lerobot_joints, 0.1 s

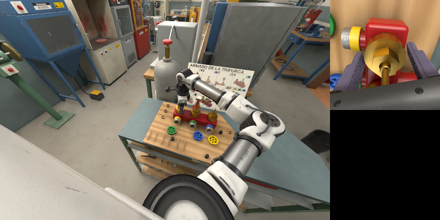R joints 34 92 -87 99 -88 93 -48, 740 142 96, 0 -1 -100, 92 39 0, 65. Torso joints 626. Base. Camera 244 32 599, 63 28 -72, 40 -92 0
{"j1.pos": 33.6, "j2.pos": 91.7, "j3.pos": -86.7, "j4.pos": 99.1, "j5.pos": -88.1, "j6.pos": 93.2, "j7.pos": -47.7, "grip.pos": 59, "t1.pos": 626.5, "forward.pos": 0.0, "left.pos": 0.0, "turn_left.pos": 0.0}

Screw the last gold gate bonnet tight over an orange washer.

{"j1.pos": 33.4, "j2.pos": 91.6, "j3.pos": -86.5, "j4.pos": 98.7, "j5.pos": -87.9, "j6.pos": 93.7, "j7.pos": -76.6, "grip.pos": 59, "t1.pos": 624.8, "forward.pos": -0.1, "left.pos": -0.2, "turn_left.pos": 0.0}
